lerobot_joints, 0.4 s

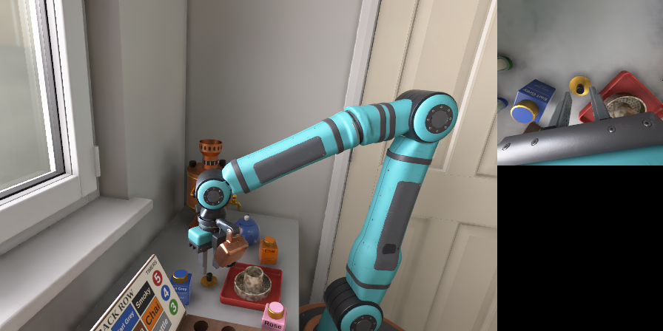R joints -44 -11 129 0 63 -126, 378 302 56, 0 0 -100, -19 -98 0, 32. Camera -66 806 558, 54 -79 -30, -81 -58 8
{"j1.pos": -43.6, "j2.pos": -11.2, "j3.pos": 128.5, "j4.pos": 0.0, "j5.pos": 62.7, "j6.pos": -125.5, "grip.pos": 29}

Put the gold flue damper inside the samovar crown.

{"j1.pos": -43.6, "j2.pos": -10.1, "j3.pos": 130.5, "j4.pos": 0.0, "j5.pos": 59.6, "j6.pos": -125.5, "grip.pos": 29}
